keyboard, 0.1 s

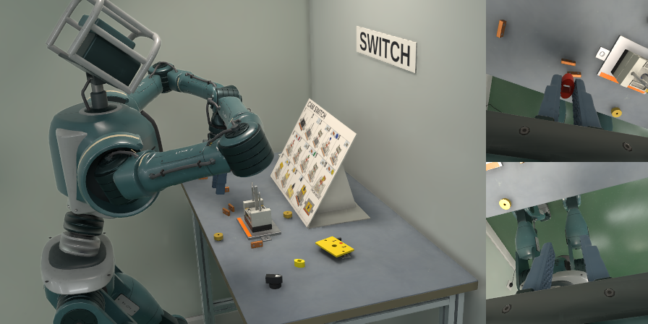R -98 563 1355, -16 99 -5, 25 -1 -97, 33. L -78 641 1704, -1 100 0, 41 1 -91, 15. Base. Camera 1586, -2 35 94, 100 7 0

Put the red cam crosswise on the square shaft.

L> d15 r9 s22 e1 x15
